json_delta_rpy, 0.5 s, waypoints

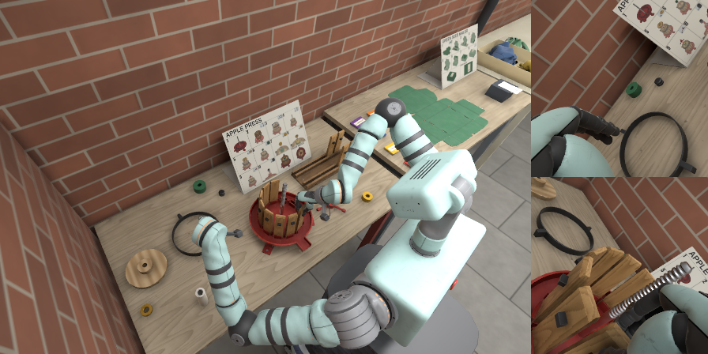R 412 -4 197, 3 0 -100, 98 21 3, 6, tips 13 29 104, 17 48 105, 4 47 106. L 524 319 242, 0 0 -100, -96 30 0, 81, tips 13 10 103, 18 -89 104, 3 -90 105. Base. Camera 79 527 1092, 46 -46 -76, -68 -73 3

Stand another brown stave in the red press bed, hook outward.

{"right": {"position": {"x": 0.0, "y": 0.0, "z": -12.4}, "grip": 0.00, "thumb": {"thumb_x": 0.2, "thumb_y": 11.1, "thumb_z": -3.8}, "index": {"index_x": -0.2, "index_y": -6.1, "index_z": -2.4}, "middle": {"middle_x": -0.3, "middle_y": -4.5, "middle_z": -2.0}}, "left": {"position": {"x": 0.0, "y": 0.3, "z": -0.1}}, "base": {"forward": 0.0, "left": -0.1, "turn_left": 0.0}}
